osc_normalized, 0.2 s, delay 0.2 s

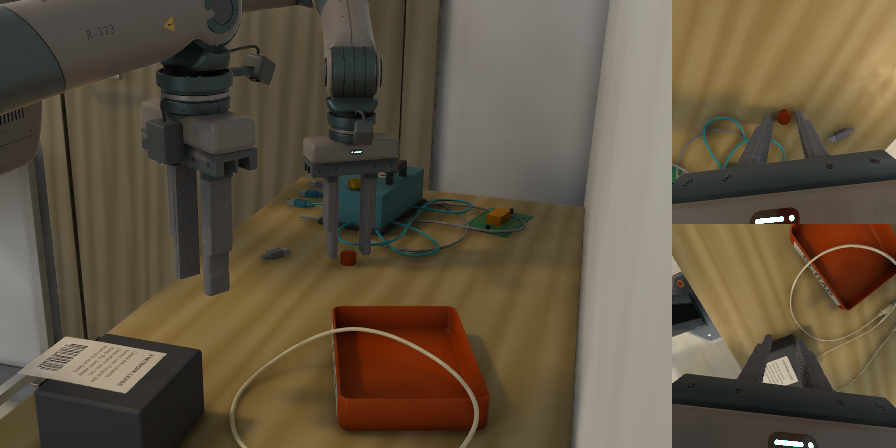R 561 -187 143, -1 0 -100, 89 -46 -1, 42. L 574 220 25, 0 1 -100, -78 -63 0, 40. Base. Camera 944 -843 466, -32 88 -34, 94 35 2

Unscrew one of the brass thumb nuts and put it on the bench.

[0.000, 0.000, 0.000, 0.000, 0.000, 0.000, 0.35, -0.063, 0.225, 0.142, -0.002, -0.002, -0.201, 0.38, 0.000, 0.000, 0.000]
